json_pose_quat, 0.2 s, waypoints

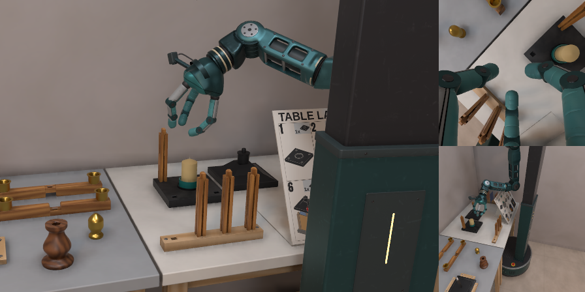R 235 305 984, 14 36 -92, 39 -88 -28, 38, tips 0 -27 152, 24 14 153, -23 13 153. Base. Camera -1012 539 1350, 92 -24 -31, -23 -97 5
{"arm": {"position": [0.235, 0.305, 0.984], "rotation": [0.167, -0.963, -0.185, -0.104], "gripper": 0.038, "thumb": [0.000, -0.027, 0.152], "index": [0.024, 0.014, 0.153], "middle": [-0.023, 0.013, 0.153]}, "base": [0.000, 0.000, 0.000]}

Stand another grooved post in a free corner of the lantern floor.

{"arm": {"position": [0.183, 0.297, 0.980], "rotation": [0.149, -0.967, -0.186, -0.087]}}
